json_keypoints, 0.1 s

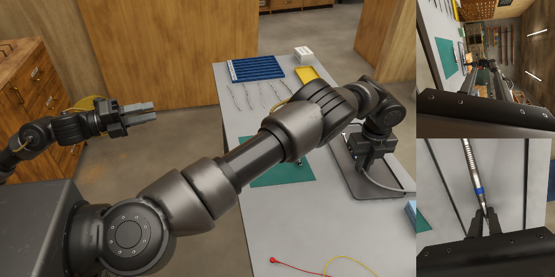R 395 -823 868, 1 0 -100, -4 -100 0, 13. L 478 -239 1091, 17 -99 0, -32 -5 95, 36. Camera -182 -376 1542, 76 -1 -65, -8 -99 -8
{"right": {"points": [394.3, -823.1, 988.5, 395.9, -807.2, 868.4, 394.7, -839.7, 868.5]}, "left": {"points": [457.5, -120.9, 1090.2, 468.6, -240.6, 1117.0, 486.6, -237.8, 1064.5]}}

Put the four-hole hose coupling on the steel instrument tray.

{"right": {"points": [394.9, -821.9, 987.1, 395.9, -800.1, 866.9, 394.1, -845.5, 867.3]}, "left": {"points": [457.8, -121.3, 1090.2, 468.9, -241.0, 1116.9, 486.9, -238.1, 1064.4]}}
